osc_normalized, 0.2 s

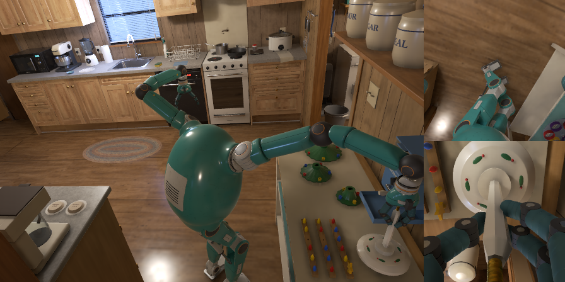R 208 -780 221, 0 0 -100, 71 -71 0, 4, tips 0 -12 145, 12 13 147, -12 6 146. L 238 523 270, 0 0 -100, 89 -46 0, 126, tips 0 75 145, 12 -74 147, -12 -74 147. Base. Camera -594 -950 1000, 48 71 -53, 78 -61 -12

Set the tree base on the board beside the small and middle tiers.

[-0.087, 0.018, 0.145, 0.000, 0.000, 0.000, 1.00, 0.000, 0.000, 0.000, 0.000, 0.000, 0.000, 0.000, 0.000, 0.000, 0.000, 0.000, 0.000, 0.000, 0.000, 0.000, -1.00, 0.000, 0.000, 0.000, 0.000, 0.000, 0.000, 0.000, 0.000, 0.000, 0.000, 0.000, 0.000]
